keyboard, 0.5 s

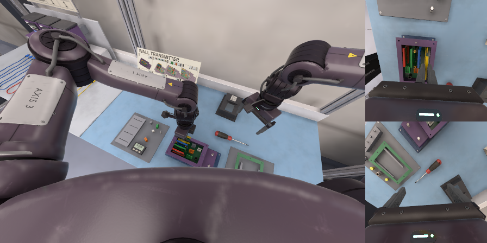R 286 460 263, 0 100 0, -50 0 87, 110. L 8 561 241, 0 100 0, 41 0 91, 5. Base. Head 0 60. Camera 693, 0 87 49, 100 0 0

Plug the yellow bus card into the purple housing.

L> a1 f26 x5
